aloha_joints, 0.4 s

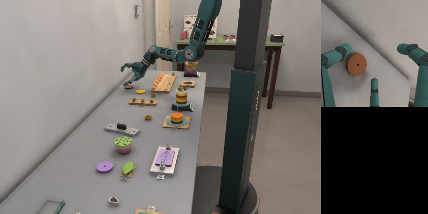R joints 6 11 80 40 -71 28, 605 34 67, 81 4 -59, 34 -85 41, 99, tips 0 -58 152, 50 29 152, -51 29 153. Torso joints 772. Base. Camera -411 1268 560, 49 -78 -40, -85 -53 -1
[0.100, 0.197, 1.402, 0.707, -1.243, 0.485, 0.67, 0.000, -0.058, 0.152, 0.050, 0.029, 0.152, -0.051, 0.029, 0.153, 0.772, 0.000, 0.000, 0.000]

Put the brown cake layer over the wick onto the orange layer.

[0.100, 0.222, 1.251, 0.738, -1.151, 0.396, 0.53, 0.000, -0.046, 0.152, 0.038, 0.023, 0.152, -0.040, 0.023, 0.153, 0.772, 0.000, 0.000, 0.000]
